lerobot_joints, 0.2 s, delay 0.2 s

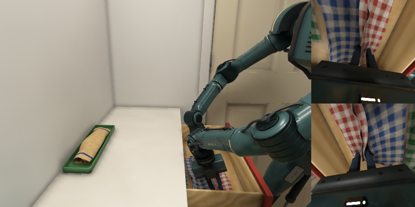R joints 47 27 -91 72 74 -75 -43, 344 -157 677, -37 -2 -93, 93 1 -37, 17. L joints 46 8 -90 61 72 -76 -33, 334 23 674, -37 -1 -93, -93 -3 37, 19. Torso joints 446. Base. Camera 481 665 1208, 11 -94 -32, -99 -11 0
{"right_j1.pos": 47.3, "right_j2.pos": 27.0, "right_j3.pos": -91.3, "right_j4.pos": 72.5, "right_j5.pos": 74.1, "right_j6.pos": -75.1, "right_j7.pos": -42.7, "right_grip.pos": 16, "left_j1.pos": 45.9, "left_j2.pos": 7.9, "left_j3.pos": -90.5, "left_j4.pos": 60.9, "left_j5.pos": 72.4, "left_j6.pos": -76.2, "left_j7.pos": -33.1, "left_grip.pos": 17, "t1.pos": 446.4, "forward.pos": 0.0, "left.pos": 0.0, "turn_left.pos": 0.0}

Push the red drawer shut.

{"right_j1.pos": 47.7, "right_j2.pos": 27.6, "right_j3.pos": -91.2, "right_j4.pos": 73.6, "right_j5.pos": 73.5, "right_j6.pos": -74.9, "right_j7.pos": -42.2, "right_grip.pos": 20, "left_j1.pos": 46.4, "left_j2.pos": 8.3, "left_j3.pos": -90.6, "left_j4.pos": 62.4, "left_j5.pos": 71.7, "left_j6.pos": -76.3, "left_j7.pos": -31.9, "left_grip.pos": 19, "t1.pos": 446.4, "forward.pos": 0.1, "left.pos": 0.0, "turn_left.pos": 0.0}
